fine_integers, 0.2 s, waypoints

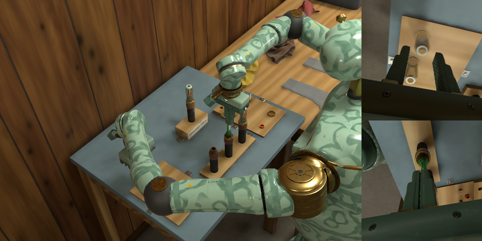R 416 -4 181, 1 0 -100, 100 -1 1, 0. L 569 275 90, 0 0 -100, -2 -100 0, 36. Base. Camera -116 784 1097, 50 -52 -69, -77 -63 -8
41629,-351,18130,22229,22032,143,8,56906,27461,9019,31399,-315,-16,3584,0,0,0

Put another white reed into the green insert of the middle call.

41879,-284,17980,22227,22036,143,21,56907,27458,9013,31400,-317,-17,3584,3,7,2
